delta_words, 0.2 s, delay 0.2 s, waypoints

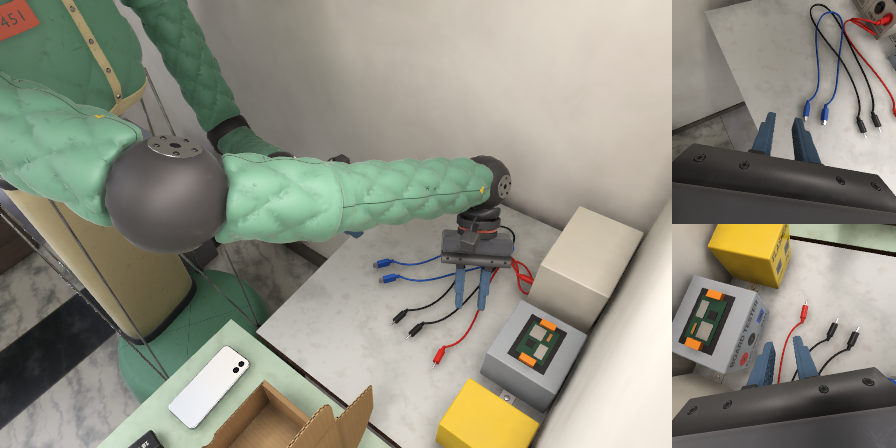R 172 724 445, -9 83 -55, -99 0 17, 26. L -25 722 630, 56 82 13, 23 0 -97, 24. Base. Camera 810, -6 75 66, 100 9 0

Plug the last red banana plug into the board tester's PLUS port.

R left 35 down 31 near 31 tipnear 1 cw 21 tipleft 1 L right 0 B500500500
